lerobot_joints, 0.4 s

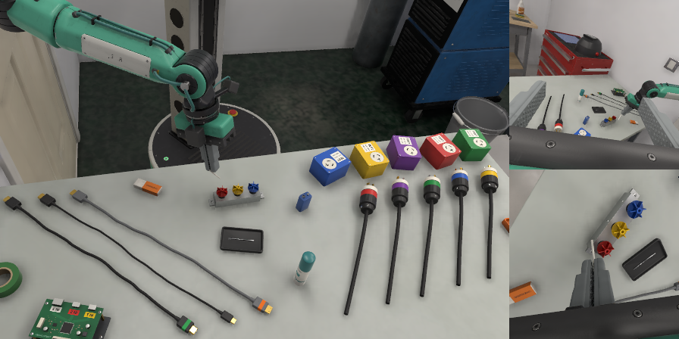R joints -29 75 16 119 64 -70 102, 441 -513 98, 26 -1 -97, 94 22 25, 2. L joints 52 38 -31 110 -75 49 -19, 603 71 464, 25 -97 -7, -95 -26 17, 110. Torso joints 686. Camera 823 -943 745, -36 56 -75, 76 64 11
{"right_j1.pos": -29.4, "right_j2.pos": 74.6, "right_j3.pos": 15.5, "right_j4.pos": 118.6, "right_j5.pos": 63.7, "right_j6.pos": -70.1, "right_j7.pos": 102.5, "right_grip.pos": 2, "left_j1.pos": 51.9, "left_j2.pos": 37.7, "left_j3.pos": -31.3, "left_j4.pos": 109.7, "left_j5.pos": -75.5, "left_j6.pos": 48.5, "left_j7.pos": -18.8, "left_grip.pos": 100, "t1.pos": 686.0}

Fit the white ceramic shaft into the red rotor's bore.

{"right_j1.pos": -11.5, "right_j2.pos": 82.5, "right_j3.pos": -7.5, "right_j4.pos": 122.7, "right_j5.pos": 51.7, "right_j6.pos": -72.5, "right_j7.pos": 104.9, "right_grip.pos": 0, "left_j1.pos": 51.9, "left_j2.pos": 37.7, "left_j3.pos": -31.4, "left_j4.pos": 109.8, "left_j5.pos": -75.5, "left_j6.pos": 48.5, "left_j7.pos": -18.7, "left_grip.pos": 100, "t1.pos": 685.9}
